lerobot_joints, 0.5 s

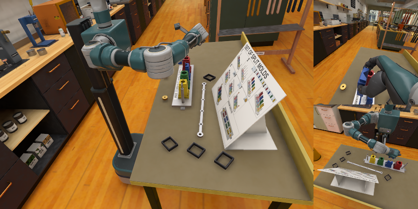R joints 93 23 -94 96 140 -51 -24, 389 157 1052, -52 19 -83, 7 98 18, 49, tips 15 15 124, 24 79 125, 6 79 125, -10 43 56, -22 42 51. Torso joints 688. Base. Camera 551 -836 1481, -27 73 -62, 96 23 -14
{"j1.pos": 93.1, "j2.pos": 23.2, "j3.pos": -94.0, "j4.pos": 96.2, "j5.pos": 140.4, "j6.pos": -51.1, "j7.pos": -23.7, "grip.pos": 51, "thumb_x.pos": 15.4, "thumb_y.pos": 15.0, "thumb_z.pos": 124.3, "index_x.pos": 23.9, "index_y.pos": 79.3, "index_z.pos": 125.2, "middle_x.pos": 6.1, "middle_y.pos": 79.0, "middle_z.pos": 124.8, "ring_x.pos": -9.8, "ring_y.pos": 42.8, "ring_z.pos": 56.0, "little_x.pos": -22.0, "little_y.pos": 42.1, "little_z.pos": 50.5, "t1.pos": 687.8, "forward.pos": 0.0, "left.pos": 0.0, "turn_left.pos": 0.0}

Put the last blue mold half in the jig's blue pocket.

{"j1.pos": 86.4, "j2.pos": 20.3, "j3.pos": -94.3, "j4.pos": 91.0, "j5.pos": 137.9, "j6.pos": -53.6, "j7.pos": -30.3, "grip.pos": 36, "thumb_x.pos": 17.7, "thumb_y.pos": 41.9, "thumb_z.pos": 118.3, "index_x.pos": 22.5, "index_y.pos": 65.5, "index_z.pos": 123.3, "middle_x.pos": 5.7, "middle_y.pos": 67.0, "middle_z.pos": 121.8, "ring_x.pos": -10.0, "ring_y.pos": 42.2, "ring_z.pos": 55.6, "little_x.pos": -21.6, "little_y.pos": 42.1, "little_z.pos": 50.4, "t1.pos": 689.4, "forward.pos": 0.0, "left.pos": 0.0, "turn_left.pos": 0.0}
